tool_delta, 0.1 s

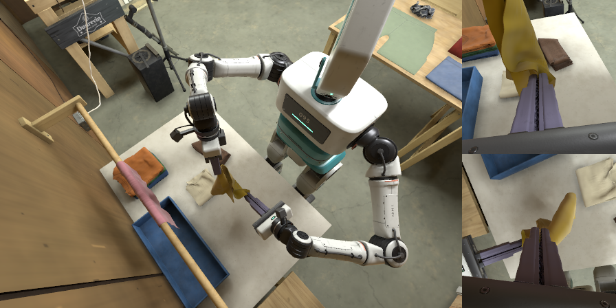R -73 725 280, 7 96 -28, -21 29 93, 2. L 34 875 225, -53 51 68, 79 0 62, 2. Base. Camera 1152, -3 91 42, 100 4 0

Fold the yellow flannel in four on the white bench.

R501501504499504512502 L502496485502495500498 B500500500
